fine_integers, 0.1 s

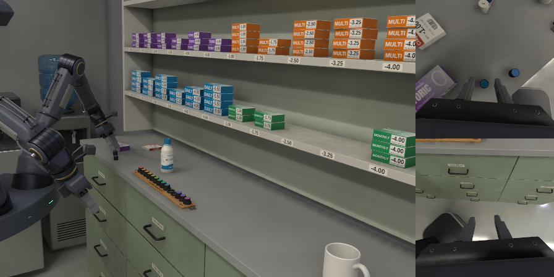R 489 -276 96, 32 38 -87, 76 -65 0, 42. L 247 569 43, 51 -1 -86, -3 -100 0, 42. Camera 941 -1275 548, -12 97 -23, 99 13 4
48856,-27571,9561,-25837,-11860,-6862,4155,24712,56872,4343,30227,-414,8365,4245

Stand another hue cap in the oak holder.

48859,-27557,9560,-25840,-11848,-6867,4156,24766,56938,3036,30231,-409,8365,4245
